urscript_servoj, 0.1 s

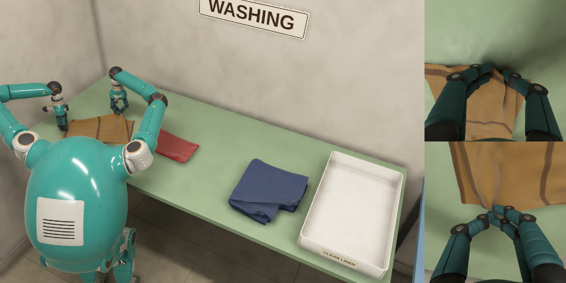R joints 126 37 -73 69 97 -94 -39, 591 -5 64, -1 5 -100, -15 99 5, 0, tips 0 -7 144, 12 4 146, -12 -2 145. L joints 132 86 -100 113 -76 78 64, 485 267 18, -1 -1 -100, 98 21 -2, 18, tips 0 20 146, 12 -14 147, -12 -17 146. Torso joints 315. Base. Camera -1011 -591 1297, 75 4 -66, 8 -100 3
servoj([2.1922, 0.6543, -1.2723, 1.2119, 1.6986, -1.6435, -0.6721]) # right
rq_move(255) # right
set_thumb([0.000, -0.007, 0.144]) # right
set_index([0.012, 0.004, 0.146]) # right
set_middle([-0.012, -0.002, 0.145]) # right
servoj([2.3041, 1.4977, -1.7394, 1.9735, -1.3233, 1.3527, 1.1120]) # left
rq_move(219) # left
set_thumb([0.000, 0.020, 0.146]) # left
set_index([0.012, -0.014, 0.147]) # left
set_middle([-0.012, -0.017, 0.146]) # left
set_torso([0.315])
set_base([0.000, 0.000, 0.0000])

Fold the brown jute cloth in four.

servoj([2.1927, 0.6535, -1.2724, 1.2103, 1.6985, -1.6439, -0.6727]) # right
rq_move(254) # right
set_thumb([0.000, 0.008, 0.136]) # right
set_index([0.012, -0.011, 0.139]) # right
set_middle([-0.012, -0.013, 0.139]) # right
servoj([2.2999, 1.5021, -1.7416, 1.9838, -1.3235, 1.3512, 1.1166]) # left
rq_move(236) # left
set_thumb([0.000, 0.015, 0.146]) # left
set_index([0.012, -0.009, 0.147]) # left
set_middle([-0.012, -0.013, 0.147]) # left
set_base([0.000, 0.000, 0.0001])
